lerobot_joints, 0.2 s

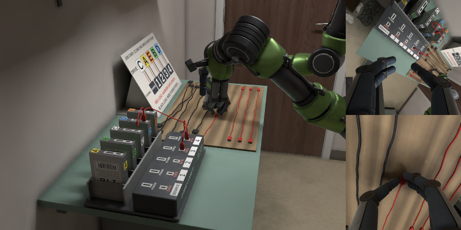R joints 18 4 85 24 -59 134, 525 -332 33, -3 -5 -100, -94 -34 5, 13, tips 0 -17 145, 12 8 147, -12 17 146. L joints 22 -1 133 59 -98 129, 467 223 323, 27 -27 -92, 52 -77 38, 32, tips 0 25 146, 12 -24 147, -12 -24 147. Torso joints 785. Base. Camera 309 1094 690, 25 -87 -43, -96 -27 -2
{"right_j1.pos": 17.9, "right_j2.pos": 3.8, "right_j3.pos": 85.0, "right_j4.pos": 24.1, "right_j5.pos": -59.2, "right_j6.pos": 134.2, "right_grip.pos": 10, "right_thumb_x.pos": 0.0, "right_thumb_y.pos": -17.2, "right_thumb_z.pos": 145.4, "right_index_x.pos": 11.5, "right_index_y.pos": 8.4, "right_index_z.pos": 146.5, "right_middle_x.pos": -11.5, "right_middle_y.pos": 16.5, "right_middle_z.pos": 146.3, "left_j1.pos": 22.1, "left_j2.pos": -1.1, "left_j3.pos": 133.1, "left_j4.pos": 59.5, "left_j5.pos": -97.7, "left_j6.pos": 129.4, "left_grip.pos": 25, "left_thumb_x.pos": 0.0, "left_thumb_y.pos": 25.0, "left_thumb_z.pos": 145.7, "left_index_x.pos": 11.5, "left_index_y.pos": -23.7, "left_index_z.pos": 146.7, "left_middle_x.pos": -11.5, "left_middle_y.pos": -23.6, "left_middle_z.pos": 146.9, "t1.pos": 785.2, "forward.pos": 0.0, "left.pos": 0.0, "turn_left.pos": 0.0}

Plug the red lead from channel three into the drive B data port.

{"right_j1.pos": 17.8, "right_j2.pos": 3.9, "right_j3.pos": 83.6, "right_j4.pos": 24.3, "right_j5.pos": -58.0, "right_j6.pos": 133.7, "right_grip.pos": 10, "right_thumb_x.pos": 0.0, "right_thumb_y.pos": -17.2, "right_thumb_z.pos": 145.4, "right_index_x.pos": 11.5, "right_index_y.pos": 8.3, "right_index_z.pos": 146.5, "right_middle_x.pos": -11.5, "right_middle_y.pos": 16.7, "right_middle_z.pos": 146.4, "left_j1.pos": 22.1, "left_j2.pos": -1.1, "left_j3.pos": 133.1, "left_j4.pos": 59.5, "left_j5.pos": -97.7, "left_j6.pos": 129.4, "left_grip.pos": 25, "left_thumb_x.pos": 0.0, "left_thumb_y.pos": 25.2, "left_thumb_z.pos": 145.7, "left_index_x.pos": 11.5, "left_index_y.pos": -24.1, "left_index_z.pos": 146.8, "left_middle_x.pos": -11.5, "left_middle_y.pos": -24.2, "left_middle_z.pos": 147.2, "t1.pos": 785.2, "forward.pos": 0.0, "left.pos": 0.2, "turn_left.pos": 0.0}
